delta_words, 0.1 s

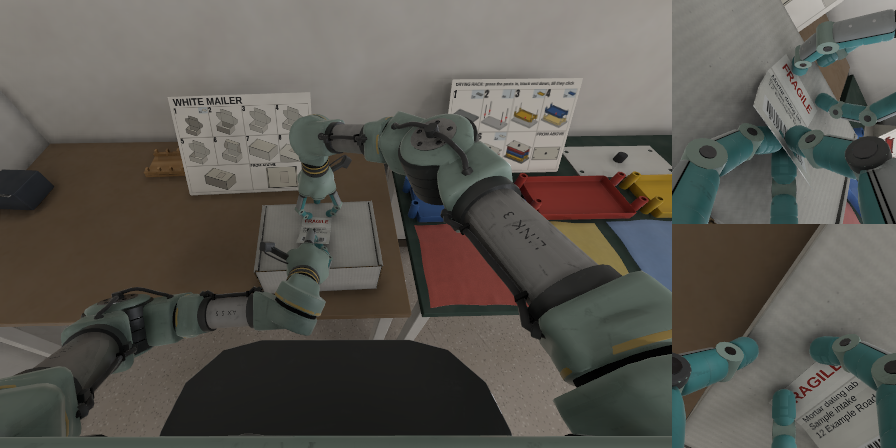R -46 585 505, -1 100 7, 15 7 -99, 42, tips 0 -29 146, 25 15 147, -25 14 147. L -52 573 388, 5 50 86, 3 -87 50, 3, tips 0 10 146, 8 -5 146, -8 -5 145. Base. Head 0 52. Camera 722, 0 79 61, 100 0 0

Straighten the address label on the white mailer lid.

R down 1 tipaway 0 open 2t500500500i500500500m498502501 L right 0 close 3t500498499i497502499m503501499 B500500500
